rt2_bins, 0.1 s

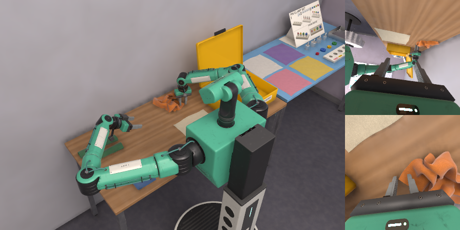R 705 -275 17, 0 -1 -100, 34 94 -1, 28. L 519 212 254, 1 -87 -49, 100 1 1, 70. Base. Camera -674 847 1519, 59 -44 -67, -61 -79 -1

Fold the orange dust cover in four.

0 128 128 127 128 128 128 190 128 128 128 128 128 128 93 128 128 128
